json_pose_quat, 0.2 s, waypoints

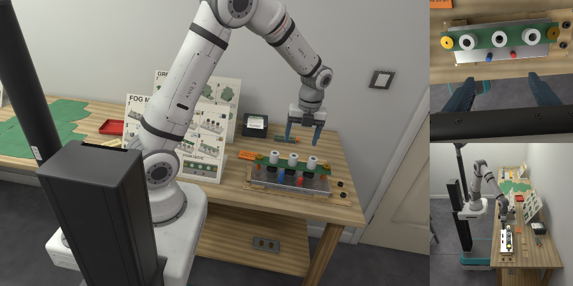R 372 -394 228, 0 0 -100, 0 -100 0, 80. Base. Camera -433 -248 734, 81 15 -57, 20 -98 3
{"arm": {"position": [0.372, -0.394, 0.228], "rotation": [0.001, 1.000, 0.001, -0.002], "gripper": 0.080}, "base": [0.000, 0.000, 0.000]}

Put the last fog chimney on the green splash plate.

{"done": true}
